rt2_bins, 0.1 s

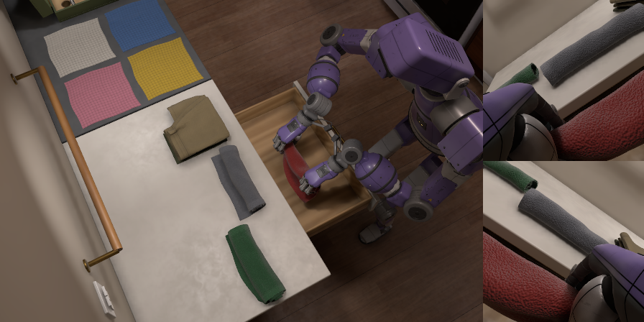R 429 -205 817, 11 4 -99, 99 0 11, 27, tips 15 25 125, 21 67 126, 4 66 126, -12 61 122. L 430 -40 819, 13 -3 -99, -99 0 -13, 21, tips 16 -28 125, 21 -63 125, 4 -63 125, -13 -58 122. Base. Camera 955 455 2415, -20 -39 -90, -89 46 0

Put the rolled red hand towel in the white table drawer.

0 125 128 126 128 128 128 223 128 128 128 128 128 128 128 128 128 128 128 128 125 128 126 128 128 128 204 128 128 128 128 128 128 128 128 128 128 128 128 128 128 128
